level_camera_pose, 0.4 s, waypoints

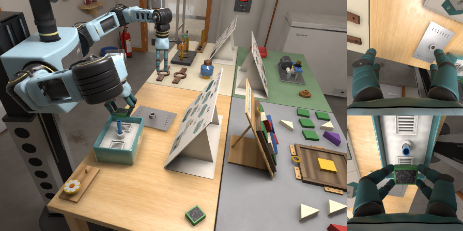R -191 544 768, 0 100 0, -100 0 8, 44, tips 19 -28 130, 19 32 131, -19 31 131, -19 -29 131. L -42 469 1078, 0 100 0, 3 0 -100, 112, tips 19 66 131, 19 -66 131, -19 -66 131, -19 66 131. Base. Camera 697, 2 59 81, 100 -3 0
R452636442500600500400500508044t500500500i500500500m500500500r500500500 L489617519500600500503500400112t500500500i500500500m500500500r500500500 B500500500

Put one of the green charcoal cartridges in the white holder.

R451642443500600501400499508029t500519494i500470490m500470490r500529490
